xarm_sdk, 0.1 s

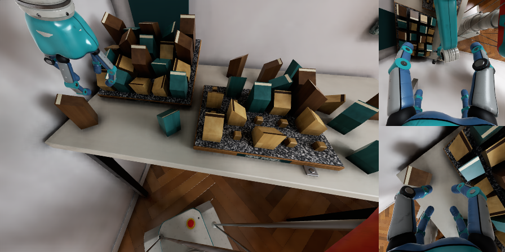R 479 72 130, 27 12 -95, -34 -92 -21, 53, tips 0 -33 123, 33 0 123, 0 33 123, -33 0 123. L 449 15 515, 0 0 -100, -89 -45 0, 126, tips 0 73 123, 73 0 123, 0 -73 123, -73 0 123. Base. Head -23 50. Camera 148 -30 281, 59 -25 -77, -39 -92 0
right.set_servo_cartesian([479.4, 72.2, 129.8, -167.7, -12.2, -22.9])
right.set_gripper_position(356)
right.move_thumb(0.0, -32.9, 122.6)
right.move_index(32.9, 0.0, 123.0)
right.move_middle(0.0, 33.3, 122.7)
right.move_ring(-32.6, 0.0, 122.6)
left.set_servo_cartesian([448.6, 14.7, 515.3, -180.0, -0.1, -63.2])
left.set_gripper_position(850)
left.move_thumb(0.0, 72.7, 123.1)
left.move_index(72.8, 0.0, 123.1)
left.move_middle(0.0, -72.8, 123.1)
left.move_ring(-72.8, 0.0, 123.1)
base.move(0.0, 0.0, 0.0)
head.move(-22.8, 49.9)

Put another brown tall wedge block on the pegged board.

right.set_servo_cartesian([490.6, 122.0, 129.2, -165.9, -13.9, -6.1])
right.set_gripper_position(357)
right.move_thumb(0.0, -32.4, 122.6)
right.move_index(32.6, 0.0, 122.9)
right.move_middle(0.0, 32.9, 122.6)
right.move_ring(-32.8, 0.0, 122.6)
left.set_servo_cartesian([448.5, 14.3, 515.3, -180.0, -0.1, -63.1])
head.move(-22.7, 49.8)
